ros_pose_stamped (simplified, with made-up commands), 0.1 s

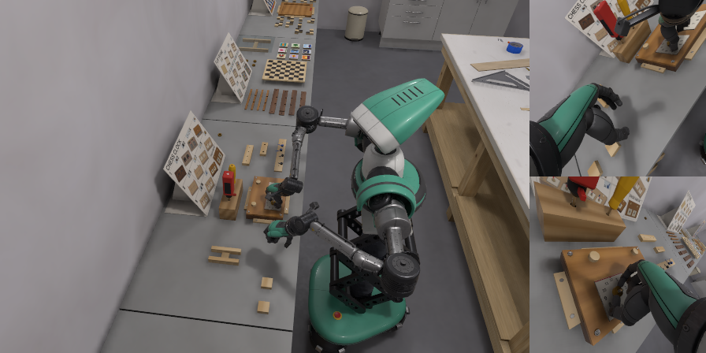R 443 -3 904, 1 -1 -100, 64 -77 1, 10, tips 17 30 107, 18 64 108, 7 45 63, -10 43 56, -22 42 51. L 392 268 994, 0 0 -100, -91 42 0, 44, tips 15 -17 124, 24 -77 125, 7 -77 125, -10 -40 66, -21 -39 59. Base. Camera 334 1166 2155, 9 -73 -68, -99 -13 1
right_pose: {position: {x: 0.4435, y: -0.0035, z: 0.9043}, orientation: {x: 0.940, y: 0.341, z: 0.004, w: 0.005}}
right_gripper: {position: 0.0096}
right_thumb: {thumb_x: 0.0167, thumb_y: 0.0297, thumb_z: 0.1066}
right_index: {index_x: 0.0176, index_y: 0.0638, index_z: 0.1083}
right_middle: {middle_x: 0.0067, middle_y: 0.0447, middle_z: 0.0625}
right_ring: {ring_x: -0.0099, ring_y: 0.0430, ring_z: 0.0556}
right_little: {little_x: -0.0218, little_y: 0.0416, little_z: 0.0506}
left_pose: {position: {x: 0.3917, y: 0.2676, z: 0.9937}, orientation: {x: -0.537, y: 0.844, z: -0.001, w: 0.001}}
left_gripper: {position: 0.0445}
left_thumb: {thumb_x: 0.0149, thumb_y: -0.0172, thumb_z: 0.1242}
left_index: {index_x: 0.0238, index_y: -0.0765, index_z: 0.1252}
left_middle: {middle_x: 0.0066, middle_y: -0.0767, middle_z: 0.1251}
left_ring: {ring_x: -0.0100, ring_y: -0.0403, ring_z: 0.0658}
left_little: {little_x: -0.0215, little_y: -0.0387, little_z: 0.0595}
base: {forward: 0.0000, left: 0.0000, turn_left: 0.000}

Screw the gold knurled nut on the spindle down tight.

right_pose: {position: {x: 0.4440, y: -0.0047, z: 0.9050}, orientation: {x: 0.827, y: 0.562, z: -0.001, w: 0.004}}
right_gripper: {position: 0.0154}
right_thumb: {thumb_x: 0.0158, thumb_y: 0.0247, thumb_z: 0.1076}
right_index: {index_x: 0.0166, index_y: 0.0678, index_z: 0.1083}
right_middle: {middle_x: 0.0067, middle_y: 0.0447, middle_z: 0.0624}
right_ring: {ring_x: -0.0101, ring_y: 0.0433, ring_z: 0.0554}
right_little: {little_x: -0.0212, little_y: 0.0408, little_z: 0.0513}
left_pose: {position: {x: 0.3914, y: 0.2670, z: 0.9938}, orientation: {x: -0.537, y: 0.844, z: 0.000, w: 0.001}}
left_gripper: {position: 0.0443}
left_thumb: {thumb_x: 0.0150, thumb_y: -0.0178, thumb_z: 0.1243}
left_index: {index_x: 0.0237, index_y: -0.0757, index_z: 0.1251}
left_ring: {ring_x: -0.0100, ring_y: -0.0404, ring_z: 0.0654}
left_little: {little_x: -0.0213, little_y: -0.0386, little_z: 0.0595}
base: {forward: 0.0000, left: -0.0001, turn_left: 0.000}
